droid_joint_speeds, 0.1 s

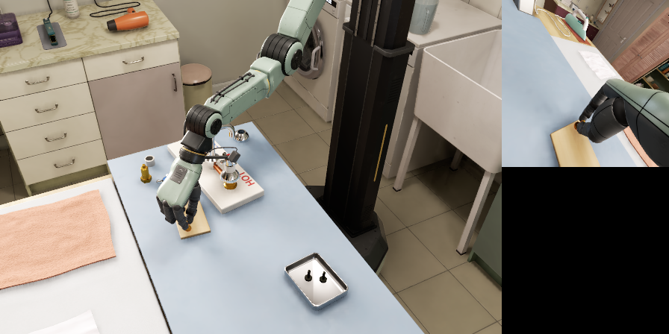R joints -26 41 50 1 -54 -2, 752 360 51, 0 0 -100, 89 47 0, 0, tips 19 43 148, 23 63 150, 8 52 83, -14 49 74. Torso joints 798. Base. Camera 1003 1190 957, -36 -67 -65, -88 47 0

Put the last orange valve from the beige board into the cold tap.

[0.10, -0.37, 0.88, -0.03, -0.50, 0.06, 1.00, 0.000, 0.000, 0.000, 0.000, 0.000, 0.000, 0.000, -0.001, -0.013, 0.000, 0.012, -0.018, 0.000, 0.000, 0.000, 0.00]
